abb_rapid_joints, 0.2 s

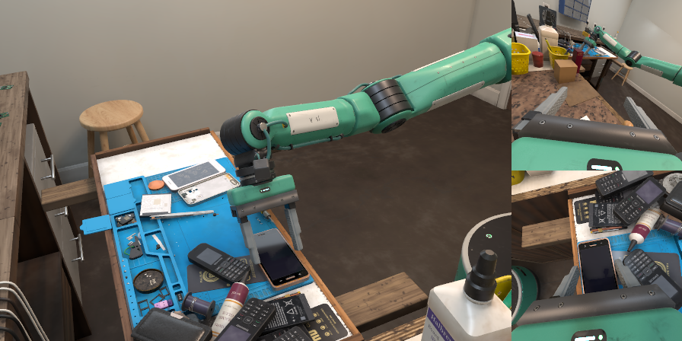R joints 70 48 -25 34 -108 91 -69, 737 -643 29, 40 39 -83, 70 -71 0, 69. L joints 52 23 -29 96 -76 73 -32, 615 21 163, -3 -97 -25, -99 -1 15, 110. Torso joints 414. Camera 1285 -413 572, -76 -36 -54, -39 92 -6
T_ROB_R: MoveAbsJ [70.3,47.6,-25.0,33.7,-108.2,91.2,-68.8], vmax, fine, tool0;
T_ROB_R: g_MoveTo 68.9;
T_ROB_L: MoveAbsJ [51.8,22.8,-29.1,95.6,-76.2,72.6,-32.3], vmax, fine, tool0;
T_ROB_L: g_MoveTo 110.0;
Set_torso [413.8];

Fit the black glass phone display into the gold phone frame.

T_ROB_R: MoveAbsJ [71.8,48.0,-25.4,34.2,-108.3,92.7,-67.8], vmax, fine, tool0;
T_ROB_R: g_MoveTo 75.9;
